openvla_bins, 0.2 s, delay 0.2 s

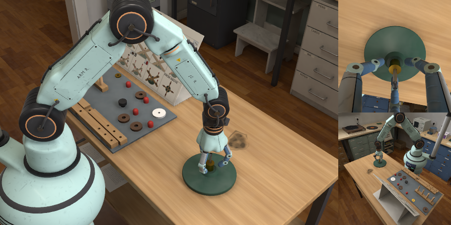R 132 163 1311, 0 76 65, 46 58 -67, 52, tips 0 -34 146, 29 17 146, -29 17 147. Base. Camera 1039, -1 -76 -65

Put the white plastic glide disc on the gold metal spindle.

117 102 132 128 114 115 110 128 128 128 128 128 128 128 128 128 128 128 128
